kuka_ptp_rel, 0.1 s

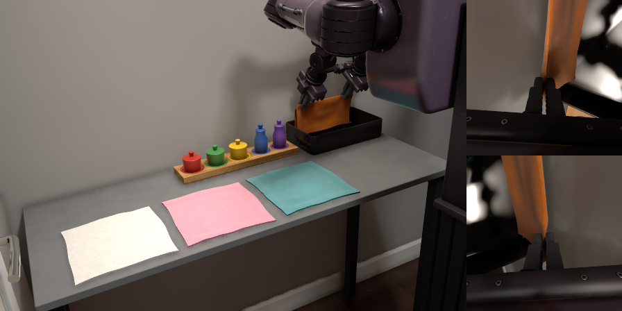R joints 94 46 -119 92 -40 -21 42, 632 -243 132, 54 0 -84, 84 -1 54, 5. L joints 95 -6 -123 65 -52 -14 74, 635 -58 133, 54 -1 -84, -84 0 -54, 4. Torso joints 793. Base. Camera -655 836 646, 83 -39 -41, -45 -89 -7

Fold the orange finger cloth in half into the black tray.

R: PTP_REL {A1 -0.39, A2 -0.06, A3 0.12, A4 -0.22, A5 0.21, A6 -0.10, A7 -0.20}
R: GRIP(4.7)
L: PTP_REL {A1 -0.26, A2 -0.10, A3 -0.16, A4 -0.25, A5 0.20, A6 -0.05, A7 -0.07}
L: GRIP(4.2)
SET_torso({t1 2.1})
